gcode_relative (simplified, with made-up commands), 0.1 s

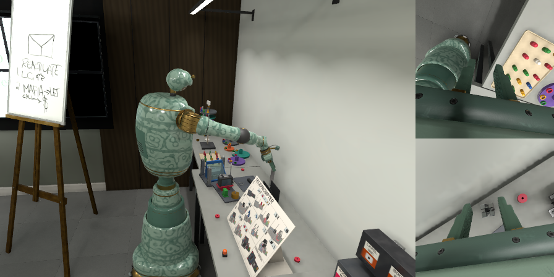R 668 -288 134, 38 -33 -87, -65 -76 0, 44. L 333 357 197, -1 0 -100, 98 -18 -1, 32. Base. Camera -553 -1434 919, 48 81 -35, 87 -50 4

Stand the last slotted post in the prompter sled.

T1 G91 G1 X-0.4 Y-0.1 Z-8.9 A0.0 B0.0 C-0.4 S44.0
